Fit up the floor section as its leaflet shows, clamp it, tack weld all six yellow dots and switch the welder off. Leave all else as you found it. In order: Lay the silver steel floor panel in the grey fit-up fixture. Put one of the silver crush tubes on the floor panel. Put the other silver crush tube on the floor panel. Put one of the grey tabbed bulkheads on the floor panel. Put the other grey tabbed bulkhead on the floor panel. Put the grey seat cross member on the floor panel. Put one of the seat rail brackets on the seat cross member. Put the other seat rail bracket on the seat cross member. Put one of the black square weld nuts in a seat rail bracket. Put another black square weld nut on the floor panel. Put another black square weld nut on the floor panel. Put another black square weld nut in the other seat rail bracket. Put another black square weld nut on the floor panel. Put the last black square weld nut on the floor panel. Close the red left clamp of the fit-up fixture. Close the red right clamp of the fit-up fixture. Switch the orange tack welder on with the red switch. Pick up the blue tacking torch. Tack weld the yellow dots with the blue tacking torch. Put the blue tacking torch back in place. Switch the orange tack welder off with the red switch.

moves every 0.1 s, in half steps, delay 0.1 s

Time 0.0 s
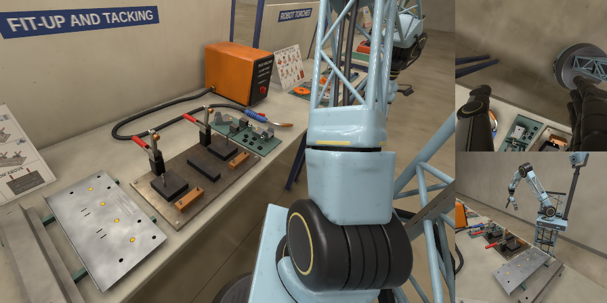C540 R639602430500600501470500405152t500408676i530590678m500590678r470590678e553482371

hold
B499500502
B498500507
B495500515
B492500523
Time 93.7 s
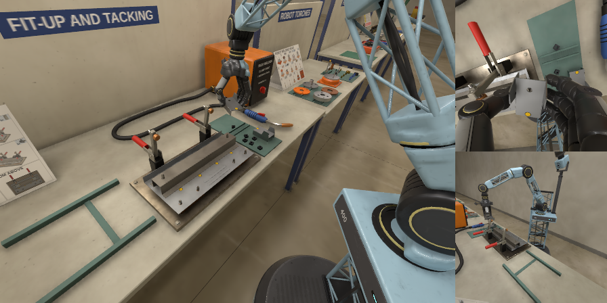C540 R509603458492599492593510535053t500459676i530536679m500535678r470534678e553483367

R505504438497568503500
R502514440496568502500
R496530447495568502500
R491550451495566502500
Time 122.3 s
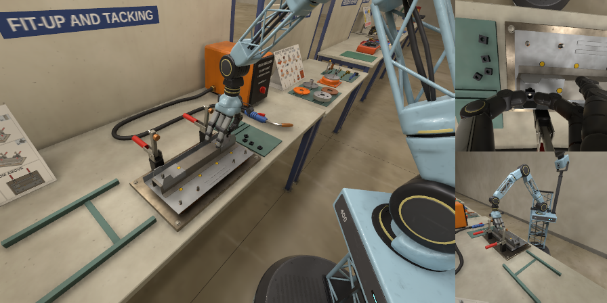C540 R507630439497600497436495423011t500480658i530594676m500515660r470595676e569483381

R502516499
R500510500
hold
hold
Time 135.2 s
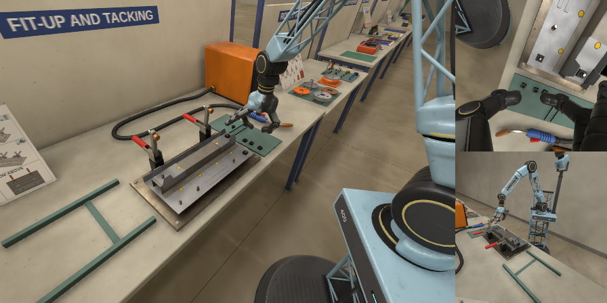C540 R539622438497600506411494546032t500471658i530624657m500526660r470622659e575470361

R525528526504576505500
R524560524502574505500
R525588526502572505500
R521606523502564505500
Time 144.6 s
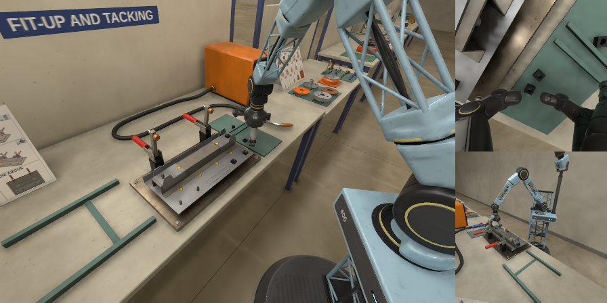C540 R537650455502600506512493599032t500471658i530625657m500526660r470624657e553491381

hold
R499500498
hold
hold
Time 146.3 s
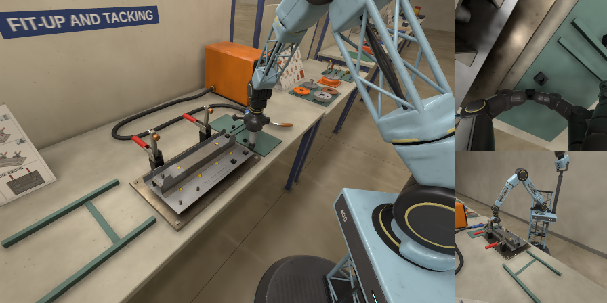C540 R537654455501600507513493599011t500479658i530624658m500514661r470624658e552493382

R500494500t500504498i500494505m500494497r500493506
R500484500i500494505m500493497r500492506
R500470500t500505498i500492506m500493496r500492506
R497446497t500506497i500492506m500492496r500492506
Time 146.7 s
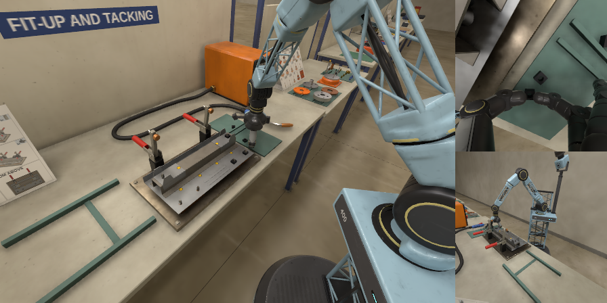C540 R537651455501600507513493599011t500479658i530616664m500514660r470614665e553491381

R490424491i500492505m500491495r500492505
R482404484500504500500i500492505r500492505
R474394476498506501500i500492505r500493504
R460396465498508501500i500492505r500493504
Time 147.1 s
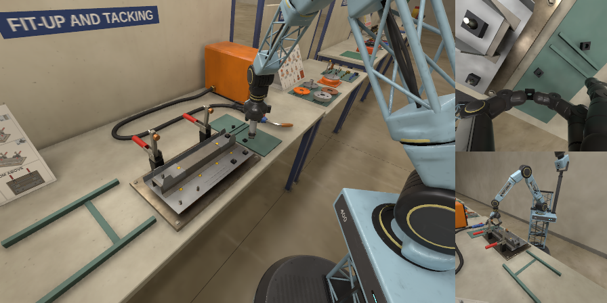C540 R534633452501600507515493599011t500479658i530606671m500514660r470605672e556482369

R448406451497510499500i500492504
R429432435499512498500i500493504r500495502
R418462425499516498500i500494503
R411486419497518499500r500497501
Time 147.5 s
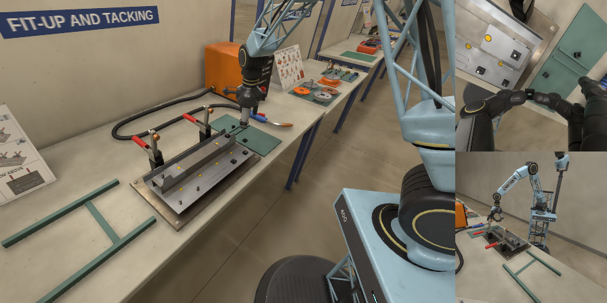C540 R521618440501600507523493597011t500479658i530597676m500514660r470598675e555475355

R408496416497518499500r500497501
R410498416498516501500
R410500416500516500500
R410500417500518500500
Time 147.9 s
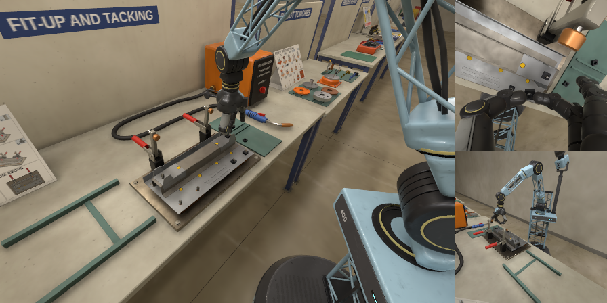C540 R503618423502600506535494593011t500479658i530595676m500514660r470595676e549475344

R410500416500518500500
R410500416500518500500
R410500417500516500500
R409504418500516500500e465514461
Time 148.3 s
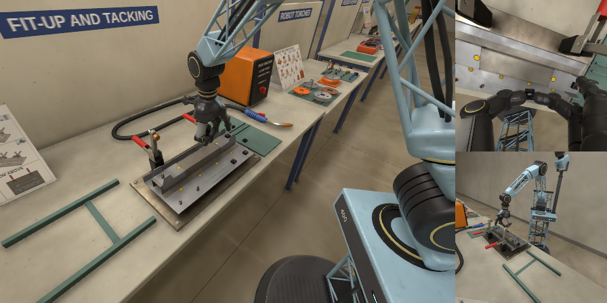C540 R484618406503600506547494588011t500479658i530595676m500514660r470595676e541477334

R410508417500518500500
R410512417500518500500
R412520417500518500500
R414524420501516502500
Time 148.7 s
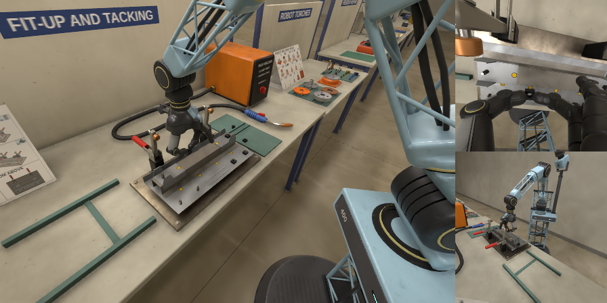C540 R466620389505600505558493581011t500479658i530595676m500514660r470595676e533482325

R422528428501514502500
R435526439500512500500
R454520457500510500500
R472512475
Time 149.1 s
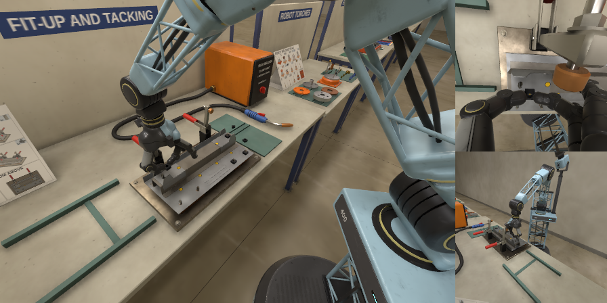C540 R453625377505600505565492576011t500479658i530595676m500514660r470595676e524488318

hold
hold
hold
hold
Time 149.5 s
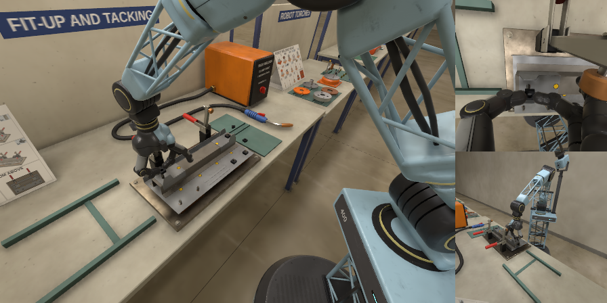C540 R452626375505600505565493575011t500479658i530595676m500514660r470595676e524489318

hold
R500506500494500505500
R500512500491500509500
R501516502493500508500
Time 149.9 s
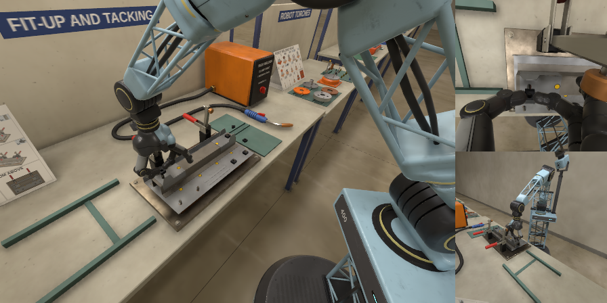C540 R451627375502600502565497576011t500479658i530595676m500514660r470595676e524488320

R500516500
R499518498
R501518502
R503518501
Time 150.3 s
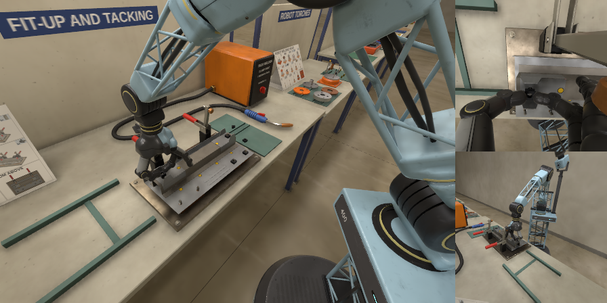C540 R451631375501600501565499576011t500479658i530595676m500514660r470595676e523489322

R500516500
hold
hold
hold
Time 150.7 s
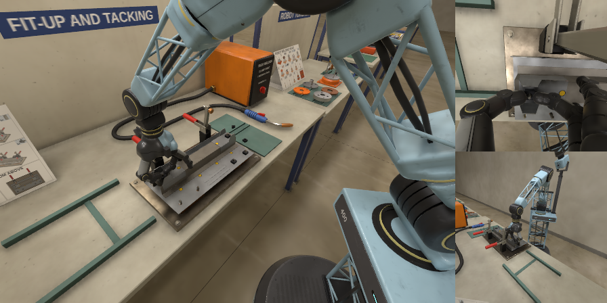C540 R451633375501600501565498576011t500479658i530595676m500514660r470595676e522490322

Rt500503499m500495498
Rt500501500i500499500m500499500
Rt500499500i500500501m500501500
Ri500500501
Rt500498500i500499500m500502500
Rt500498500i500502499m500502500
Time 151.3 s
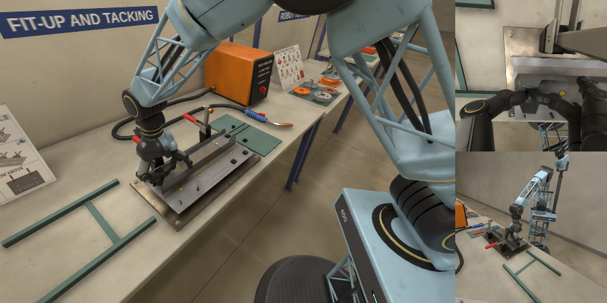C540 R451633375501600501565498576014t500478659i530596676m500515661r470595676e522490322

Rt500495500m500506500r500502499
Rt500493499i500507496m500510499r500512494
Rt500493500i500519488m500510500r500518490
Rt500496500i500521486r500523485
Rt500499500i500518487m500503500r500518487
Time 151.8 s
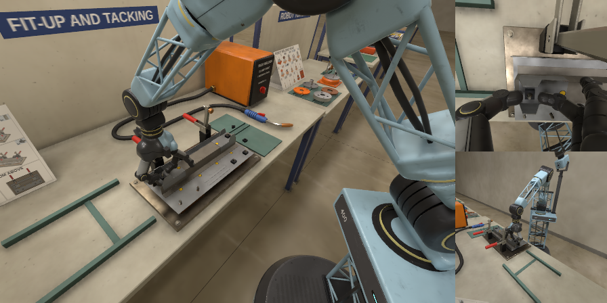C540 R451633375501600501565499576030t500472658i530610668m500525660r470610668e522490322

Ri500511492
hold
hold
Rr500501499
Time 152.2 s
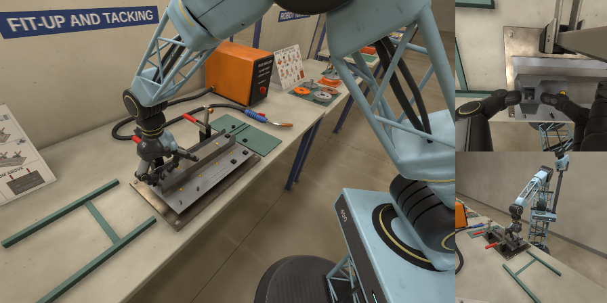C540 R451633375501600501565499576032t500471658i530623658m500527660r470624658e522490322

R500498500i500501499
R500486500
R500470500
R509454500i500502498
R522446501499504498500
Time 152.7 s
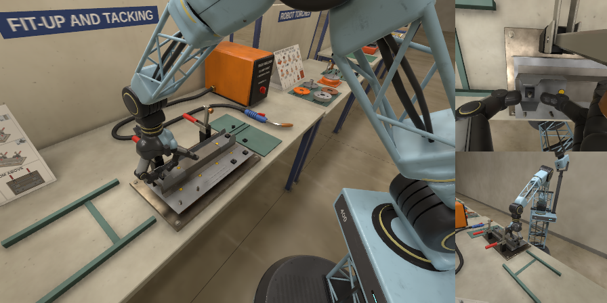C540 R451629375500600501565499576032t500471658i530623659m500527660r470624657e525488321

R551452506499512498500
R586470516501522497500
R608488540501532497500i500503497
R605498569500538496500
